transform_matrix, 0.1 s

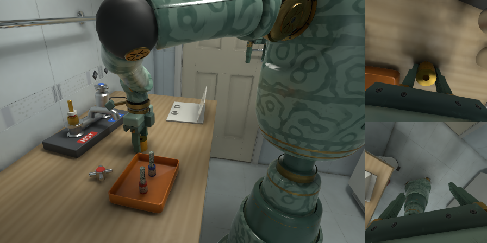R 414 -232 203, 0 0 -100, 0 -100 0, 110. L 296 445 16, 0 0 -100, 63 -78 0, 41. Base. Camera -266 698 409, 72 -53 -45, -58 -81 3
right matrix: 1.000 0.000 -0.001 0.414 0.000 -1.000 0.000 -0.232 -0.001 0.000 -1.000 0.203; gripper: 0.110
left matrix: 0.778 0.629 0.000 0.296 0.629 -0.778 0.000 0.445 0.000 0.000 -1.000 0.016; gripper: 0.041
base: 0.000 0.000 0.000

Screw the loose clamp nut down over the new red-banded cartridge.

left matrix: 0.778 0.629 0.001 0.296 0.629 -0.778 0.001 0.445 0.001 0.000 -1.000 0.027; gripper: 0.031
